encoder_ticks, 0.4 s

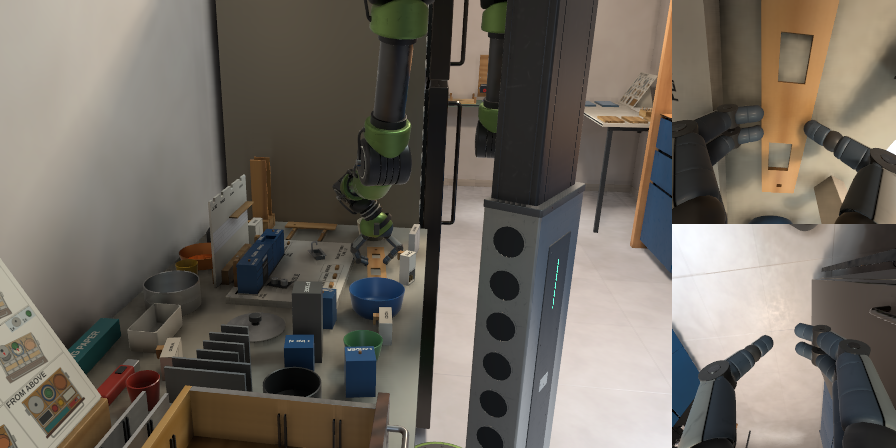R joints 67 2 98 -40 -93 -100, 172 -619 150, 0 0 -100, 88 48 0, 23, tips 0 -21 146, 12 20 147, -12 20 147. L joints -39 9 64 39 -85 68, 341 -83 3, 0 0 -100, -80 -60 0, 39, tips 0 28 128, 12 -28 130, -12 -28 130. Torso joints 838. Base. Camera -543 1169 640, 60 -73 -32, -77 -63 0
2811,2068,3158,1594,986,905,23,0,-21,146,12,20,147,-12,20,147,1600,2147,2776,2489,1078,2825,39,0,28,128,12,-28,130,-12,-28,130,838,0,0,2048

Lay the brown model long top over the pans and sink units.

2811,2068,3158,1594,986,904,24,0,-21,146,12,20,147,-12,20,147,1599,2134,2819,2487,1054,2844,23,0,26,128,12,-24,130,-12,-25,130,838,0,0,2048
